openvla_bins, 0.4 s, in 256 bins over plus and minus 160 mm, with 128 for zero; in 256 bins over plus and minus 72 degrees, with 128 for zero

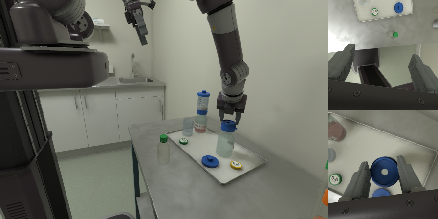R 269 38 625, 24 68 70, 86 18 -47, 47. L -88 -311 657, 33 94 8, 13 4 -99, 94. Base. Camera 406, 1 -95 -33

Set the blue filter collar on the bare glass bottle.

127 126 124 128 128 128 163 142 147 137 129 129 127 255 128 128 128
